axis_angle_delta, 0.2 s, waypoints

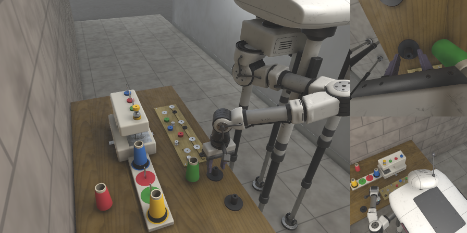R 463 203 43, 0 0 -100, 100 -1 0, 47. Base. Camera 846 795 775, -28 -76 -58, -94 34 0

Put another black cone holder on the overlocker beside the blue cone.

position: 0.0 0.0 -0.9; rotation: 0.98 -0.08 -0.20 0.4
base: 0.0 -0.1 0.0
